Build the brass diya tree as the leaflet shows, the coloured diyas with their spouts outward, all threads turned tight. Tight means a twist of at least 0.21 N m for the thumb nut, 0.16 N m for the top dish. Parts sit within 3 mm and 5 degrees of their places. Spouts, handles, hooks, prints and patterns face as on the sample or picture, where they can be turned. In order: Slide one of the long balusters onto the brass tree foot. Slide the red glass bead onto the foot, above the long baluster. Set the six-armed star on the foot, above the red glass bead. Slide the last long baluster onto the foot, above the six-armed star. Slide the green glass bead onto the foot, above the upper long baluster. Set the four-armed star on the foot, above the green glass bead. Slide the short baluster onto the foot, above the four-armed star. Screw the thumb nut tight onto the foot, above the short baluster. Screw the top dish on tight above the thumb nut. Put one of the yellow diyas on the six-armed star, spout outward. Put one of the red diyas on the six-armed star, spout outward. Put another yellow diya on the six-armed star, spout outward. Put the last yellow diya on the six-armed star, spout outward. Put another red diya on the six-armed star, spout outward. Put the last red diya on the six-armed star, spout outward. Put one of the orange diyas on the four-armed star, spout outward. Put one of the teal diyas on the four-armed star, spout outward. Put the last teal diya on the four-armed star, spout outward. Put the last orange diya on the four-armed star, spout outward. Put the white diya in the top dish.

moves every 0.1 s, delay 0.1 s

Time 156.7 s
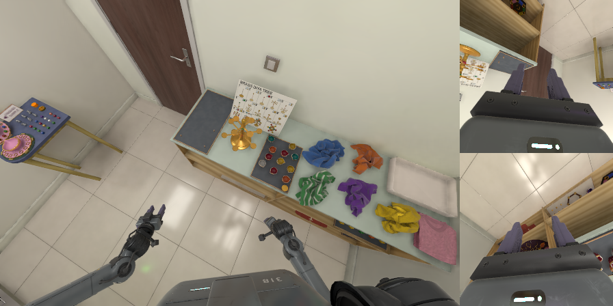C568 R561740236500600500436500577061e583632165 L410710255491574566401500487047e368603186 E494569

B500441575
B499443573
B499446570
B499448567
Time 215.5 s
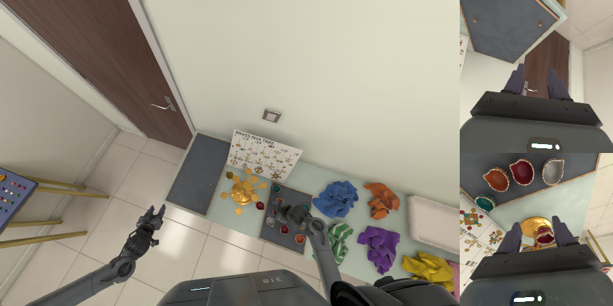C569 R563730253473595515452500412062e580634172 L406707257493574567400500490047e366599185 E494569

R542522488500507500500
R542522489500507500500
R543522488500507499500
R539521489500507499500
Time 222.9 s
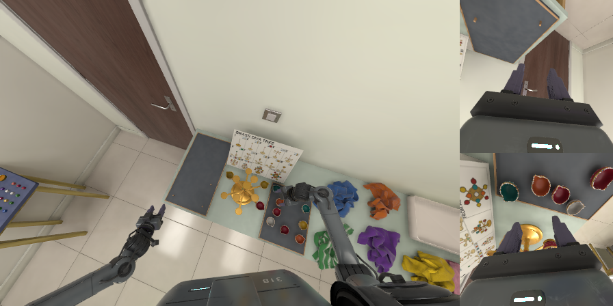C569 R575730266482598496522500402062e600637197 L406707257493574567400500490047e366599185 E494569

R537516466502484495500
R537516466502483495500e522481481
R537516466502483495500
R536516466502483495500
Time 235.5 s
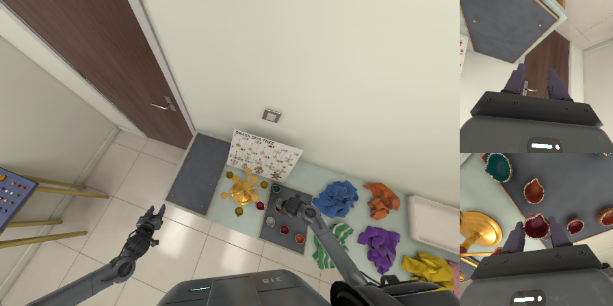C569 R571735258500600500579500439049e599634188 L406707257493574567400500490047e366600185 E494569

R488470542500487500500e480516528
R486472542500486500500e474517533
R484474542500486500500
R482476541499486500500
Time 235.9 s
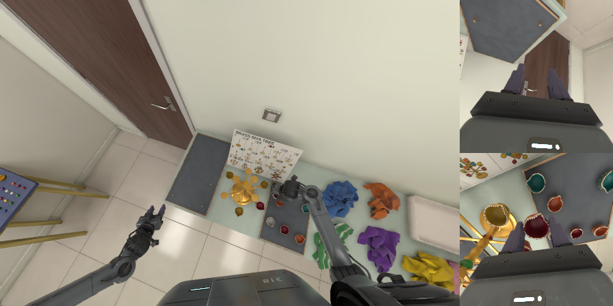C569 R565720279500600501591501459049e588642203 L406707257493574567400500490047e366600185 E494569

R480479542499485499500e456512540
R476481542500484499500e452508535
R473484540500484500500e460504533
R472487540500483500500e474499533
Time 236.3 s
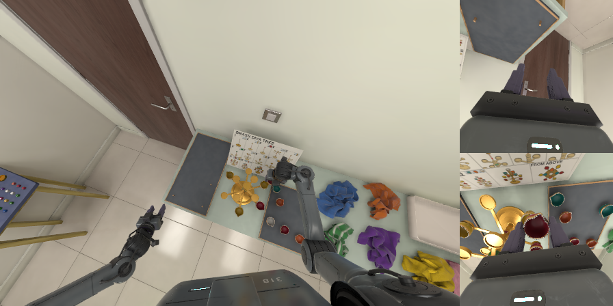C569 R555712297500600500598500482049e569646220 L406707257493574567400500490047e366600185 E494569

R468494538500483500500e491495536
R463502533500484500500
R462515522501487500500
R462526511501490501500
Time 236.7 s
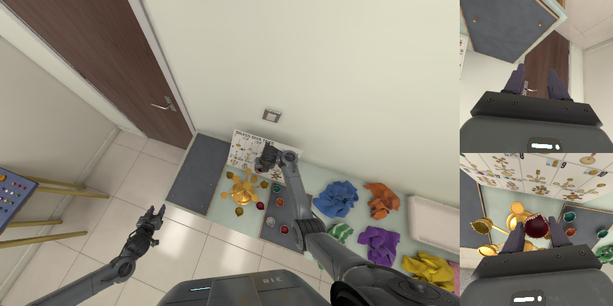C569 R541712311500600500600500504049e567644233 L406707257493574567400500490047e366600185 E494569

R470534502500493501500
R479535499500496501500
R490529499
R496520499501500500500
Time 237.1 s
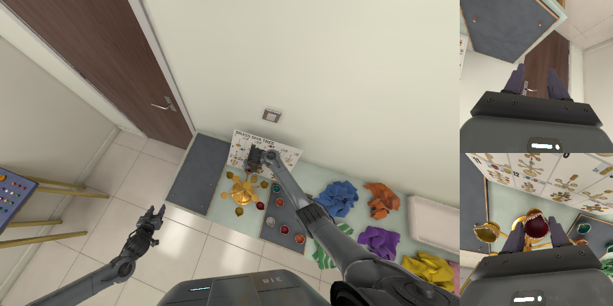C569 R529726312500600499599500514049e571640244 L406707257493574567400500490047e366600185 E494569

R499510499
hold
hold
hold
hold
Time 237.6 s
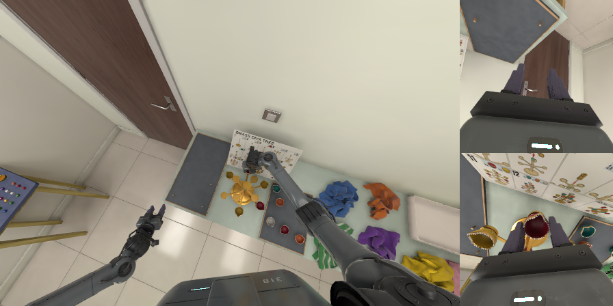C569 R529730312500600500599500514049e571639246 L406707257493574567400500490047e366600185 E494569

R500503500500499500500
R500507499500499500513
R500505499500499500500
hold
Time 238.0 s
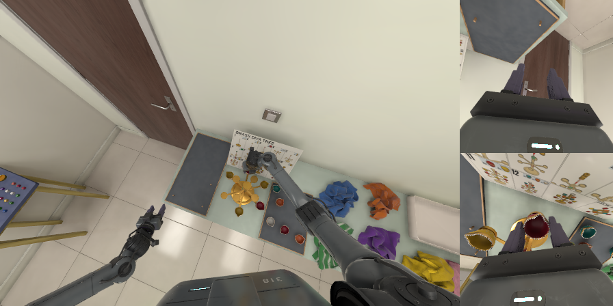C569 R529731312500600500599500515049e571639246 L406707257493574567400500490047e366600185 E494569

hold
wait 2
R500499500
R500493500
R500484500e499504492
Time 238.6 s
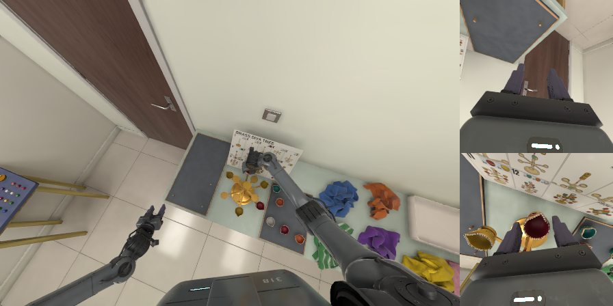C569 R529731312500600500599500515062e571639246 L406707257493574567400500490047e366600185 E494569

R503472500500501500500
R508462498499502500500
R521460496499506500500
R533465492500510500500
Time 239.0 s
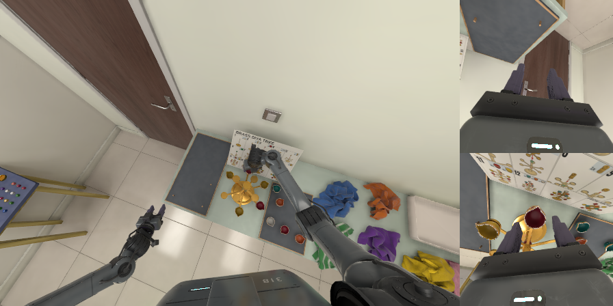C569 R532717311500600500599500513062e569642238 L406707257493574567400500490047e366599185 E494569

R540476482500514500500
R540486473499517500500e478509456
R535498465499518500500e487507452
R530507459499518499500
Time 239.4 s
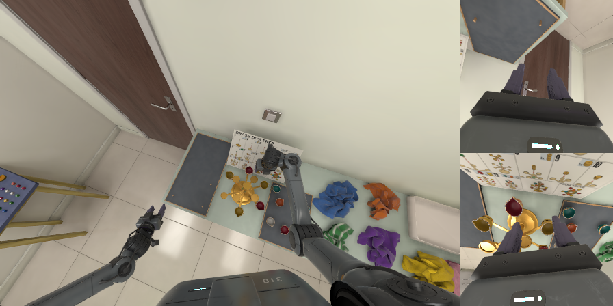C569 R548707303499600500599501490062e562646220 L406707257493574567400500490047e366599185 E494569

R528511459500519499500
R526513459500519500500
R524516458500518500500
R523518458500518500500
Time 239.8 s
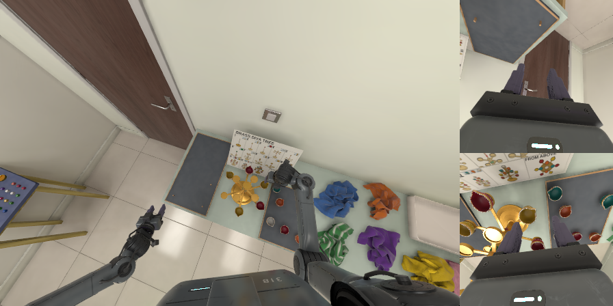C569 R559712287500600500594500465062e566646206 L406707257494574567400500490047e366599185 E494569

R522519457500519500500
R520521456500519500500
R519523455500518500500
R518524456500518500500
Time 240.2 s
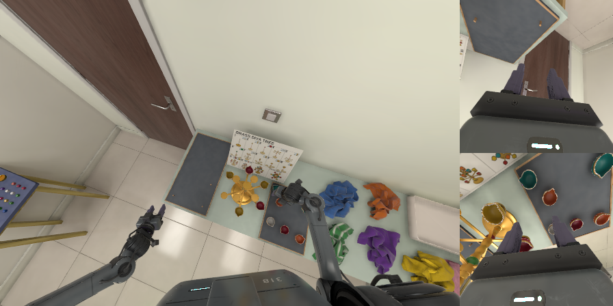C569 R570722265500600500578500437062e584638183 L406707257494574567400500490047e366599185 E494569

R516525456500517500500e517481468
R514526457500517500500e510482471
R513528457500517500500e505484475
R512529457500516500500e501486479
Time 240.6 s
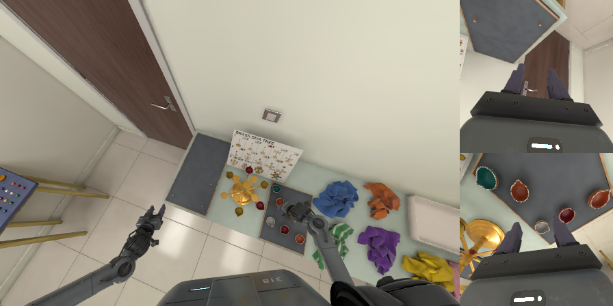C569 R576731248500600500561500421062e589632173 L406707257493574567400500490047e366599185 E494569

R511527460500515500500e497489482
R509524464500514500500e494493486
R506518474500510500500e494496491
R504511484500506500500
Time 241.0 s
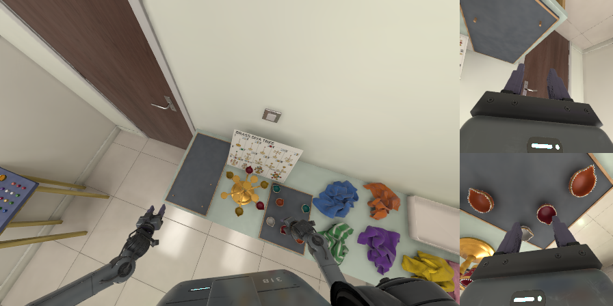C569 R581745228500600500539500408062e587627164 L406707257493574567400500490047e366600185 E494569

R503505493
R501502497
hold
hold
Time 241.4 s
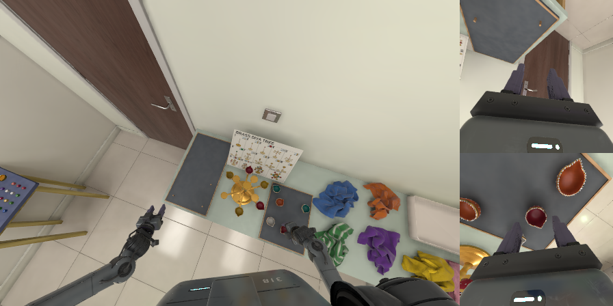C569 R582747225500600500536500407062e587627164 L406707257493574567400500490047e366599185 E494569

hold
R500505501
R500511501
R501518500
R500523500
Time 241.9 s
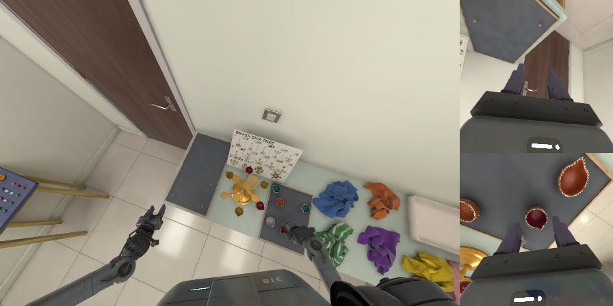C569 R582750226500600500536500407062e587629167 L406707257493574567400500490047e366599185 E494569

R500520500
R500513500
R500506499
hold
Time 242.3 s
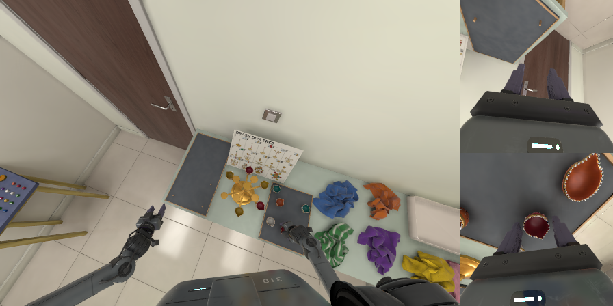C569 R583758225500600500536500407062e587632170 L406707257493574567400500490047e366600185 E494569

R500500500
R500500500500500499460
R500500500500500499460
R500500500500500500460
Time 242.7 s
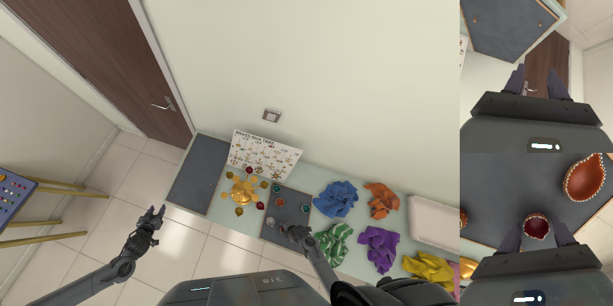C569 R582758226500600500536500407062e586632171 L406707257493574567400500490047e366599185 E494569

hold
R501500500500500500460
R500500500500500500490
R500500500500500500490
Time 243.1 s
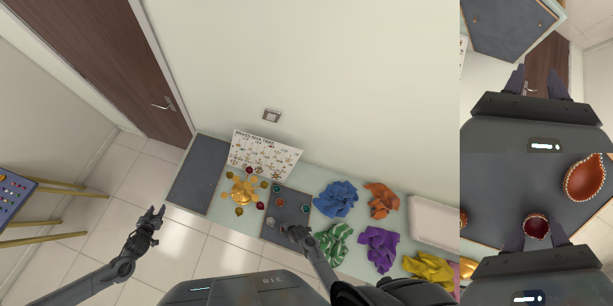C569 R582758226500600500536500407049e587632171 L406707257493574567400500490047e366599185 E494569

R500500500500500500490
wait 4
R500493500
R500484500e499493489
R499472500e499488482
R493463501
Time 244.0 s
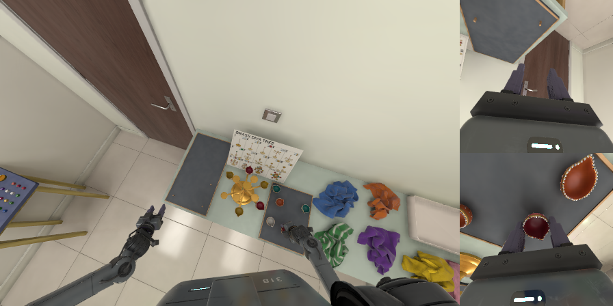C569 R582753226500600500536500407049e587630168 L406707257493574567400500490047e366600185 E494569

R482462504500502500500
R468466507500503500500
R457473509500504500500
R453480510500504500500e489502497
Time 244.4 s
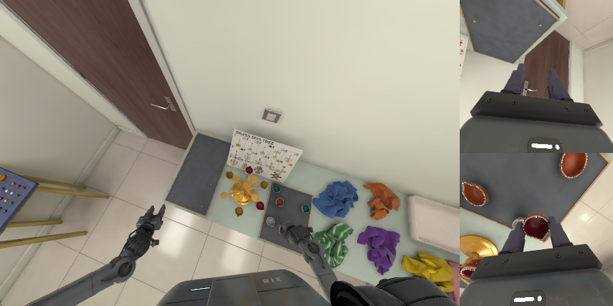C569 R570736228500600500532500405049e584624159 L406707257493574567400500490047e366600185 E494569

R452482510500504500500
R451483511500504501500
R452483512500504500500
R452483511500505500500
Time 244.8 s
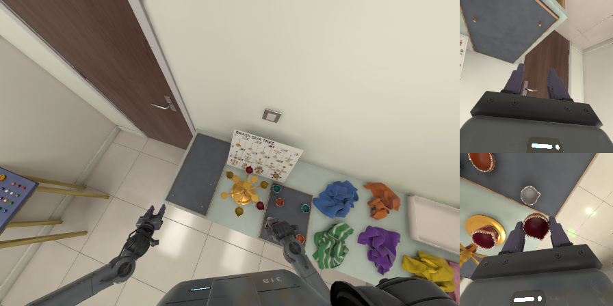C569 R548728233500600500526500403049e584628163 L406707257493574567400500490047e366599185 E494569

R452483510500505500500e505516527
R452483510500504500500
R451482511500504500500
R452483511500504500500
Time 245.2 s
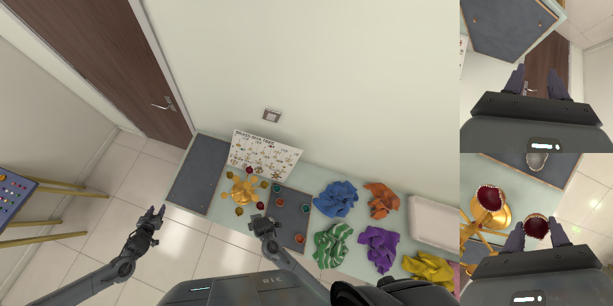C569 R529721237500600500520500402049e586634174 L406707257493574567400500490047e366600185 E494569

R453484511500504500500
R452485513500504501500
R453488519499504501500
R456493524499504500500
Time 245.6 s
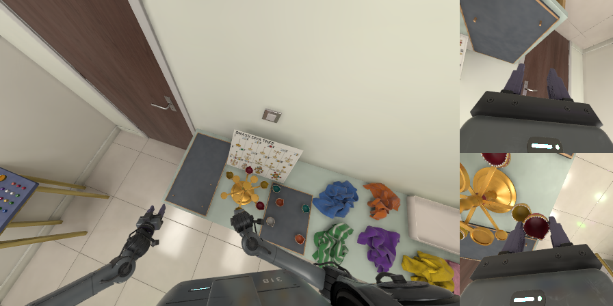C569 R509715243500600501513501401049e583643196 L406707257493574567400500490047e366600185 E494569

R462499533500504500500
R469506540500504501500
R478513544500504501500
R487518544500503500500
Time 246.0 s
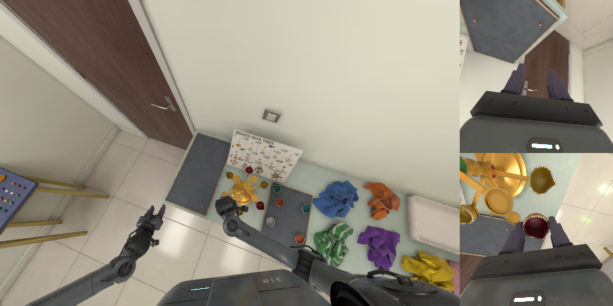C569 R492717261500600500506500400049e560646208 L406707257493574567400500490047e366600185 E494569

R493523539501502500500e464497511
R497526530e469496508
R499524516501501500500e481497505
R501518505
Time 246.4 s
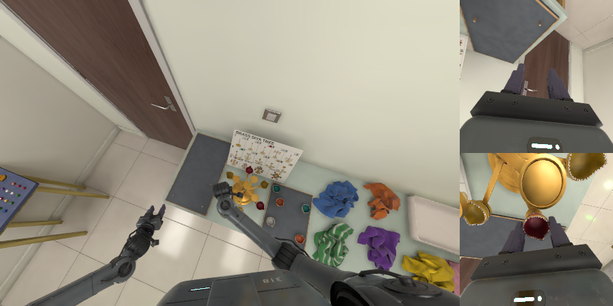C569 R490727274500600500504500400049e546645212 L406707257493574567400500490047e366600185 E494569

R501509500
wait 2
R500500500
hold
R500502500
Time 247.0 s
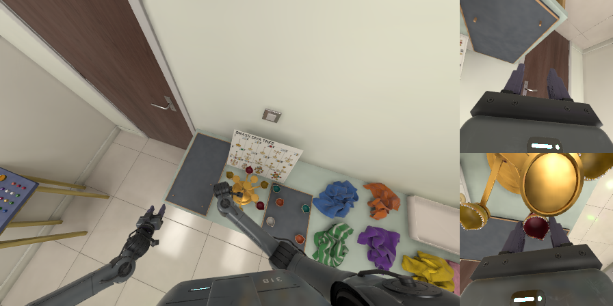C569 R490730274500600500504500400049e546645212 L406707257493574567400500490047e366600185 E494569

R500506500
R500506499500500500513
hold
hold
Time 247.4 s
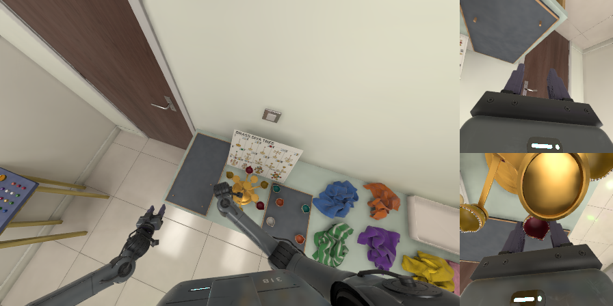C569 R490731274500600500504500400049e545645212 L406707257493574567400500490047e366600185 E494569

hold
hold
hold
R500496500
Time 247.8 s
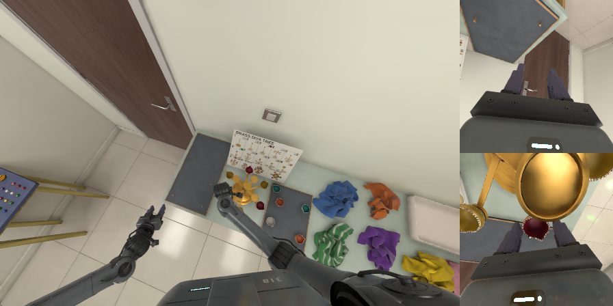C569 R490732274500600500504500400062e545645212 L406707257493574567400500490047e366600185 E494569

R500489500
R501477498
R502465492
R502461480500499500500
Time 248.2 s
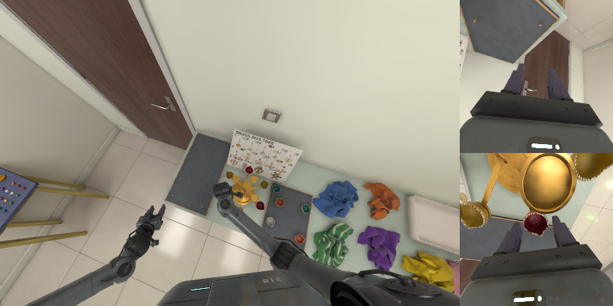C569 R490726274500600501504501400062e548645212 L406707257493574567400500490047e366600185 E494569

R504464466
R505468457499499500500
R506470454499499500500
R509471454500499500500
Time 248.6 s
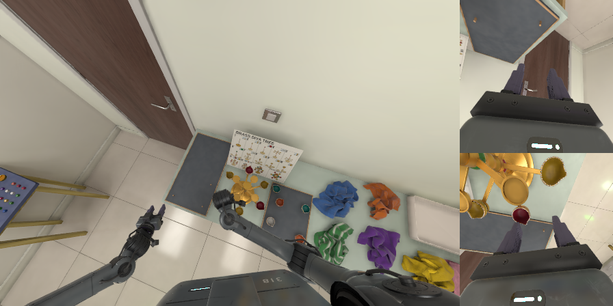C569 R492708258500600501505501400062e568646214 L406707257494574567400500490047e366599185 E494569

R514473455499498500500
R524479458499497500500e539492519
R535487462499497499500
R544496471499496499500
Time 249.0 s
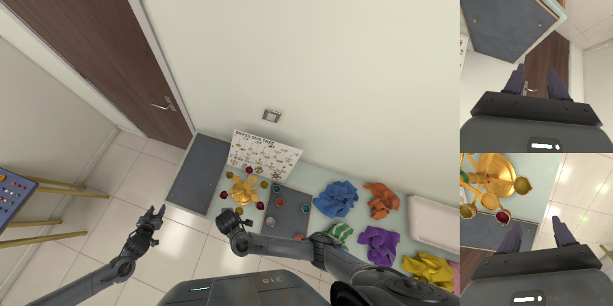C569 R500698239500600501508501400062e586643222 L406707257493574567400500490047e366599185 E494569

R549505480499495500500
R548511488499495500500
R542513495500496500500
R537514500501497500500
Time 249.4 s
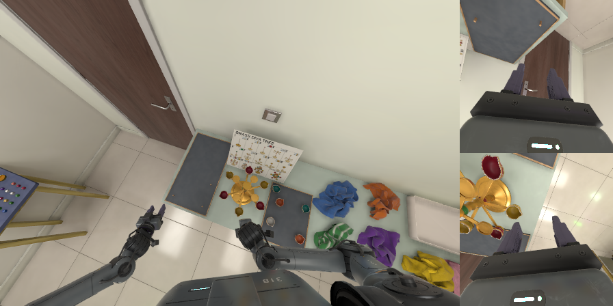C569 R521700231500600500515500401062e603636205 L406707257494574567400500490047e366599185 E494569

R534515503501497500500
R530516506500497500500e475487423
R530517508500497499500e462487428
R532520511501497499500
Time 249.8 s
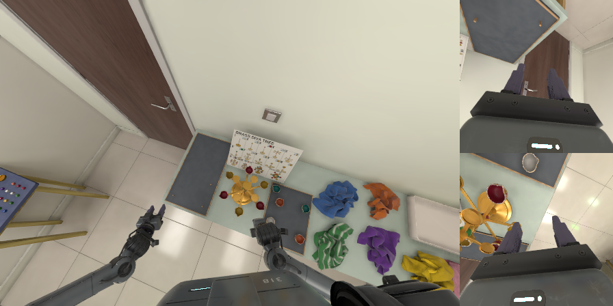C569 R535707233499600499520499402062e593630172 L406707257494574567400500490047e366600185 E494569

R536524516501497499500
R536528520501497500500
R535531524501497500500
R533533527
